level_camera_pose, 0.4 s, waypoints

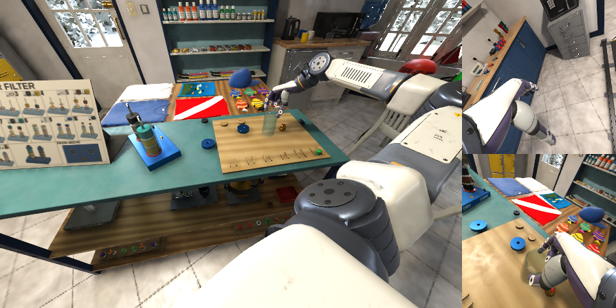R 176 325 596, -28 94 -20, -58 1 82, 34, tips 15 13 125, 15 81 125, 6 44 71, -10 40 63, -21 39 57. L -569 242 -544, 0 100 0, 64 0 77, 96, tips 15 12 123, 21 -106 124, 4 -106 125, -13 -107 122, -28 -104 102. Base. Head -43 44. Camera 446, 0 69 72, 100 0 0
R544581399472594480442501582034t500500500i500500500m500500500r500500500l500500500 L358560114500600500564500577096t500500500i500500500m500500500r500500500l500500500 B500500500 E500500

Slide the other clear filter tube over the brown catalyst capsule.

R543580399472594480442501582019t501515498i501485498m500500495r500500496l501501497
